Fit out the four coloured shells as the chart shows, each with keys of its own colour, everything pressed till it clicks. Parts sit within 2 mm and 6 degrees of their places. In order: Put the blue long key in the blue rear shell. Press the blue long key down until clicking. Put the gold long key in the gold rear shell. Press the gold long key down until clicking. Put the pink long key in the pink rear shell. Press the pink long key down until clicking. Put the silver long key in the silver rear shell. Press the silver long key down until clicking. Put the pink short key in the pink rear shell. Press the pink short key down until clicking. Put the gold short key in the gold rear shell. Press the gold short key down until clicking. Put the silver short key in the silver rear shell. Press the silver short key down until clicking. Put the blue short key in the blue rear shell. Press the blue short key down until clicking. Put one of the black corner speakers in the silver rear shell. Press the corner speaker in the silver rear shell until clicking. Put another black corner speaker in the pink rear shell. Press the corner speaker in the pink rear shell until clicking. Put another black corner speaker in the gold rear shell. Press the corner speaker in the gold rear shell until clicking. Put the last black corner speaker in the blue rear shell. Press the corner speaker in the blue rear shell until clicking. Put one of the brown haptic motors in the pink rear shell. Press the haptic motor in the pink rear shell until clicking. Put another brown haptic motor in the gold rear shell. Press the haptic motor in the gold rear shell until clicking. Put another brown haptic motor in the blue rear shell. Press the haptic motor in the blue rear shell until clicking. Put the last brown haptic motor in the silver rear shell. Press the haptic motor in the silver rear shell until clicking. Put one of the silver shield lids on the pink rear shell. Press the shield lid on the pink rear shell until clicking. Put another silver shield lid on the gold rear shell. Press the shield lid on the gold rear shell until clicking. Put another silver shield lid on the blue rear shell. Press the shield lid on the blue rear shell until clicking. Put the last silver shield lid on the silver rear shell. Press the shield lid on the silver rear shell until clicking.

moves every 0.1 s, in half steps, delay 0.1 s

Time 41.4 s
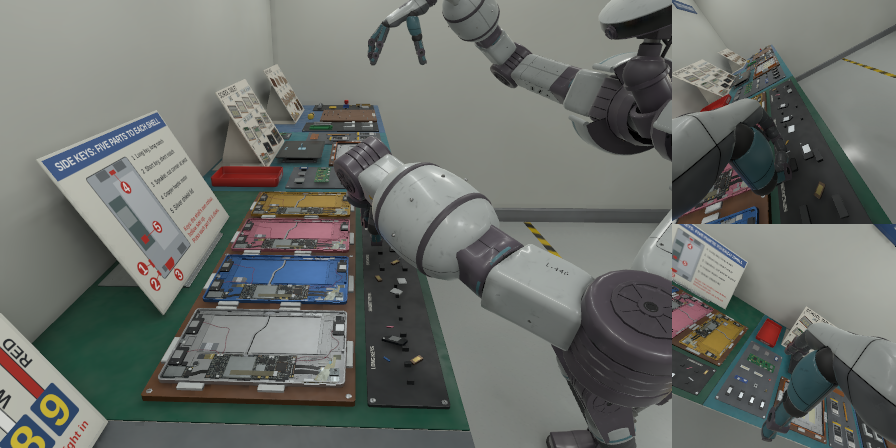C524 R549521594501600500400501510119t521486652i530630654m506630655e653530645 L526605470508599511503511401000t524452633i528434636m509444579e584579349

L466500603500496500500
L458500601e446502589
L450502597500496500500e448496589
L440502589502496500500e454494589
L436504575502496500500
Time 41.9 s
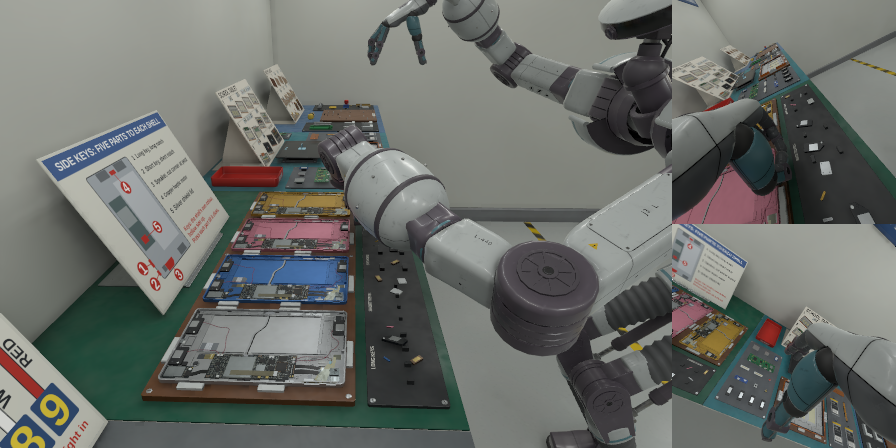C524 R549521594501600500400501510119t521486652i530630654m506630655e653530645 L517605497509599511506510401000t524452633i528434636m509444579e569580372

L439502559500496500500
L451506539
L463504523
L480502510
L492500502
